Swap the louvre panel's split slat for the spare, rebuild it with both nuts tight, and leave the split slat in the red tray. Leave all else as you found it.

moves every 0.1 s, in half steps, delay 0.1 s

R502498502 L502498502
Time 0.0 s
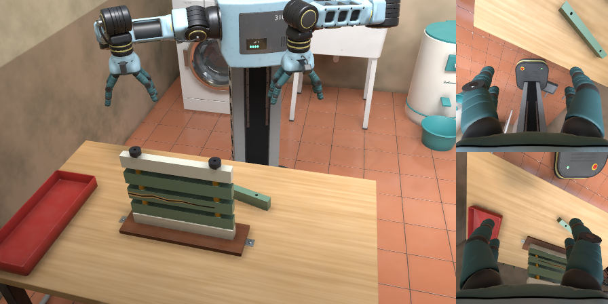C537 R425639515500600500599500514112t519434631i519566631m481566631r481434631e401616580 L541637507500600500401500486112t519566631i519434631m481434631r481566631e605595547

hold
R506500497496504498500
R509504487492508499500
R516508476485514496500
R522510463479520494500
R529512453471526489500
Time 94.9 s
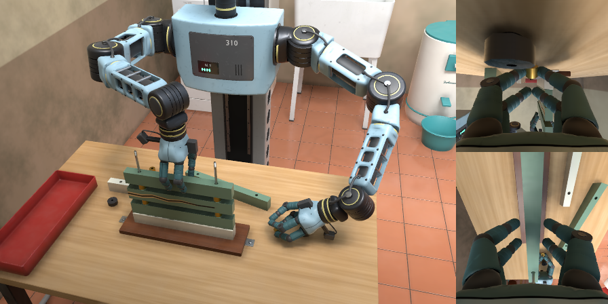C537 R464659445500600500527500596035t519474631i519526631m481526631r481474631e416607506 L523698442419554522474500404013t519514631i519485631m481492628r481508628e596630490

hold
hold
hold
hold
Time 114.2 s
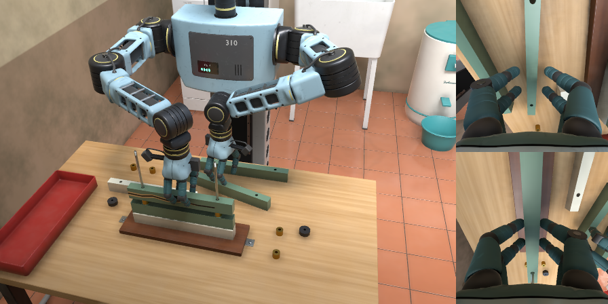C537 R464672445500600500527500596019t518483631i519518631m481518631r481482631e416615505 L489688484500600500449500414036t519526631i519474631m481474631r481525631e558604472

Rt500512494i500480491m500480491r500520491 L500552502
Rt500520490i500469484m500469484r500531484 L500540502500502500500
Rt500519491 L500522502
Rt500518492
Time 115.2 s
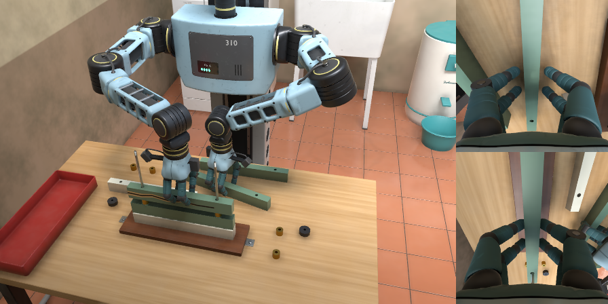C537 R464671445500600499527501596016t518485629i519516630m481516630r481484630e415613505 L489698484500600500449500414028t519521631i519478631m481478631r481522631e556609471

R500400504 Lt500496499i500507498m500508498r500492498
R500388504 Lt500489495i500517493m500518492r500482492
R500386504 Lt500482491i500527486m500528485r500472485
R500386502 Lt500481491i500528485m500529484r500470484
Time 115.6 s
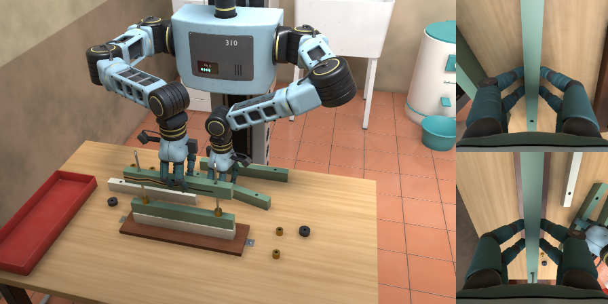C537 R464654445500600499527501596016t518485629i519516630m481516630r481484630e416605506 L489698484500600500449500414017t519516630i519483630m481484631r481516631e556609471

R500386504
R500388504 Lt500483492
R498394504
R487412505
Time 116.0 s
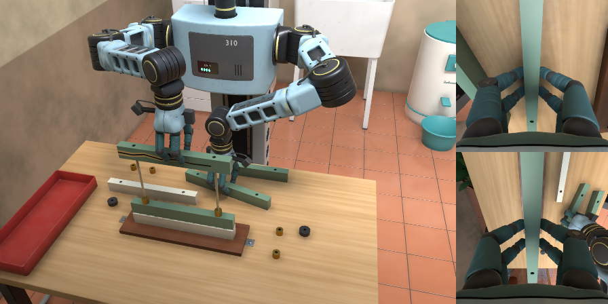C537 R464637445500600499527501596016t518485629i519516630m481516630r481484630e419599506 L489698484500600500449500414016t519515630i519484630m481484631r481516630e556609471

R469436507500504500500
R435468509500510500500
R403494512500518500500e434494521
R375518515500530500500e409498534
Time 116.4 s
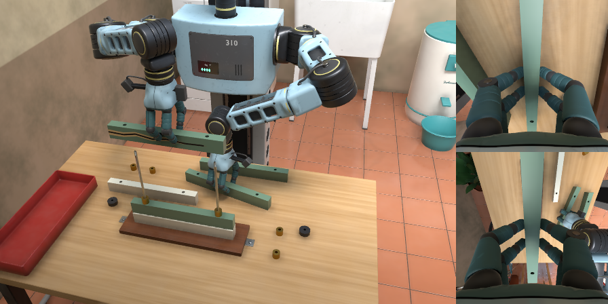C537 R457625446500600499530501595016t518485629i519516630m481516630r481484630e416593509 L489698484500600500449500414016t519515630i519484630m481484631r481516630e556609471

R361536519502542500500e400506545
R357548521502554500500
R361556519502562500500
R369562518500570500500
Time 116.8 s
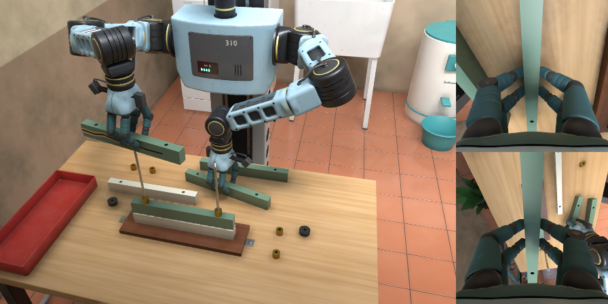C537 R433631449501600500553500585016t518485629i519516630m481516630r481484630e398595517 L488698484500600500449500414016t519515630i519484630m481484631r481516630e556609471

R375568517500572500500
R379570517500576500500
R381574517502576500500
R383576517502576500500t500517493m500471484
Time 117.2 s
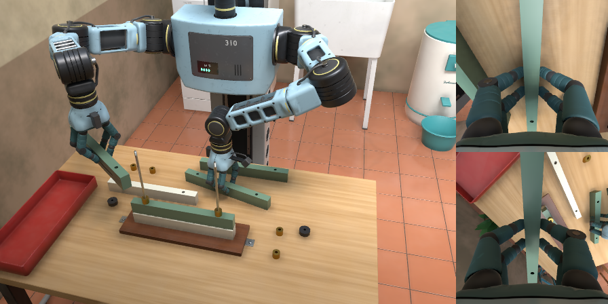C537 R414641451501600499581500559016t518485629i519516630m481516630r481484630e389600523 L488698484500600500449500414016t519515630i519484630m481484631r481516630e556609471

R387580514500574500500
R387584514500572502500
R387588516500570502500
R387592516500564502500
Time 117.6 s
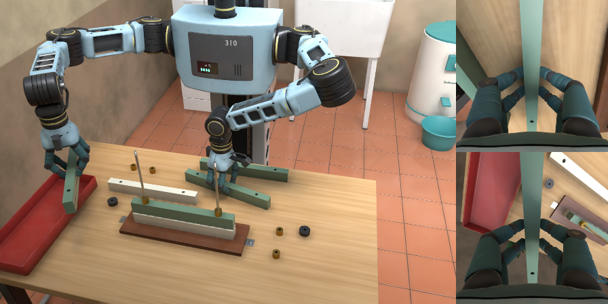C537 R394656453502600499598499517016t518484630i519516630m481516630r481484630e382606529 L488698484500600500449500414016t519515630i519484630m481484631r481516630e556609471

R387596516498556500500
R391594514498544500500
R399590513498532500500
R419574511500520502500
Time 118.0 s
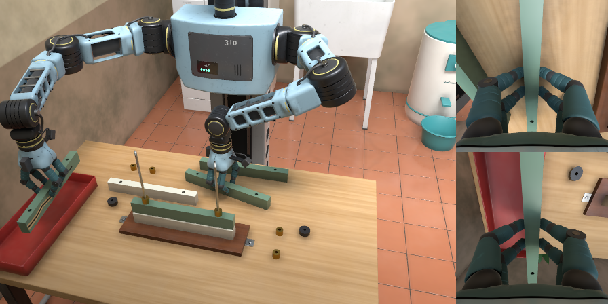C537 R371674456502600499598498480016t518484630i519516630m481516630r481484630e379615533 L488698484500600500449500414016t519515630i519484630m481484631r481516630e556609471

R443554508
R470528505
R488510503
R500500502
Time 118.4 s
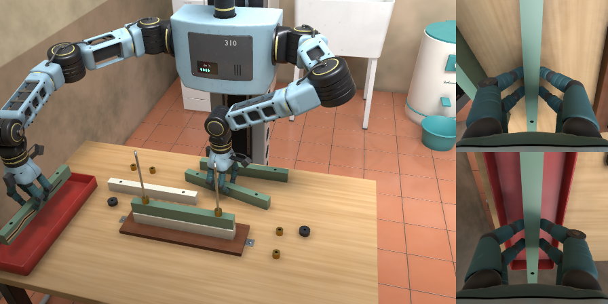C537 R362683457501600499596499473016t518484630i519516630m481516630r481484630e380618532 L488698484500600500449500414016t519515630i519484630m481484631r481516630e556609471

hold
hold
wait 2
R506496501
hold
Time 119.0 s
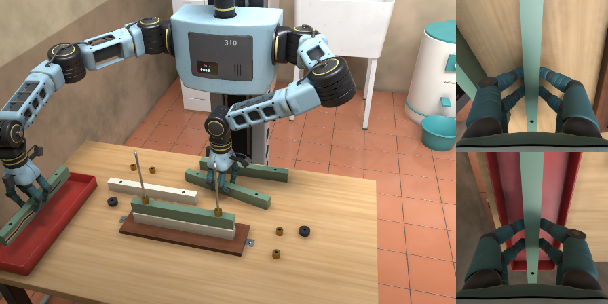C537 R361684457501600499596499474016t518484630i519516630m481516630r481484630e380618532 L488698484500600500449500414016t519515630i519484630m481484631r481516630e556609471

hold
hold
R502514502
R504534500
R504554500
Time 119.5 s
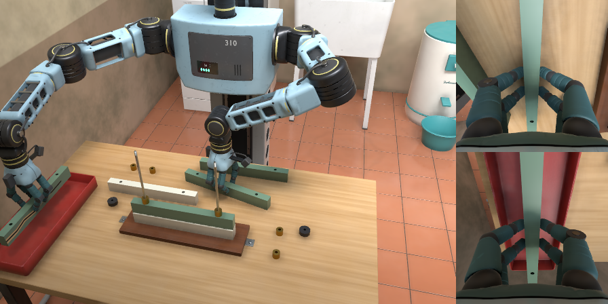C537 R362684457501600499596499474016t518484630i519516630m481516630r481484630e380618531 L488698484500600500449500414016t519515630i519484630m481484631r481516630e556609471

R504562498
R504554500
R504538500
R502518502 Lt499484493i500528485
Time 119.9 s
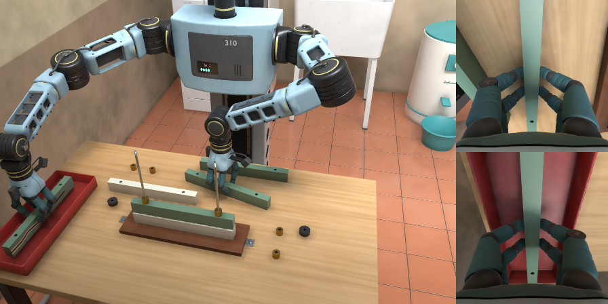C537 R362695456501600499597499474016t518484630i519516630m481516630r481484630e382624529 L488698484500600500449500414016t519515630i519484630m481484631r481516630e556609471

hold
hold
hold
R502498502502502500500t500508497i500485494m500484494r500515494 L502480500
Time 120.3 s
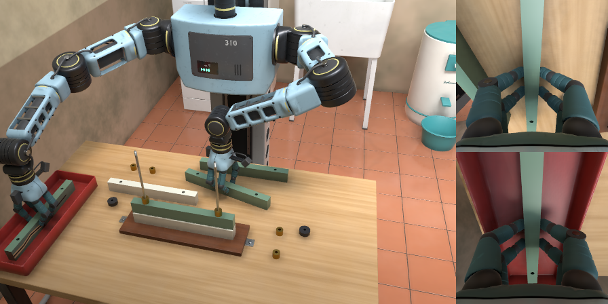C537 R362697456501600499596499474016t518484630i519516630m481516630r481484630e382624529 L488698484500600500449500414016t518516630i519484630m481484631r481516630e556609471

Rt500499500i500500501m500499500r500499500 L500456500
Rt500498500i500502500m500502500r500498500 L497422494500498502500
R502494504498500500500t500496500i500504500m500504500r500496500 L491396487e515448510
R502476504t500493500i500507500m500508500r500493500 L483372476500494500500
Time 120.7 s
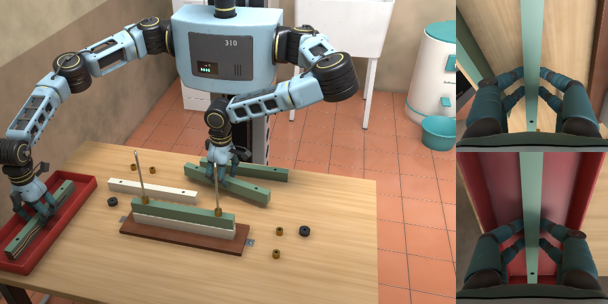C537 R362697456501600500596499473020t518482630i519518631m481518631r481482631e383624528 L488689483500600500450500414016t518516630i519484630m481484631r481516630e558606471

R504456504t500492501i500508500m500508500r500491500 L476358468500490500500
R507440507t500495501i500506500m500506500r500494500 L470354461502486500500
R516436516498496502500i500503500 L465356453502482500500
R534444537494486503500t500499500 L458360444502482498500
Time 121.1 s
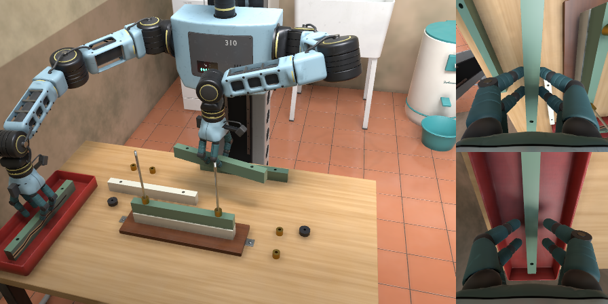C537 R362690457501600499596499473035t518475631i519525631m481525631r481474631e381621530 L484666477500600500455500411016t518516630i519484630m481484631r481516630e559596474

R555456560488474503500 L451366437500480498500
R573472583480454502500 L442376428500482500500
R587484595472438501500 L435388418500482500500
R591494599465422496500 L432404409500484500500
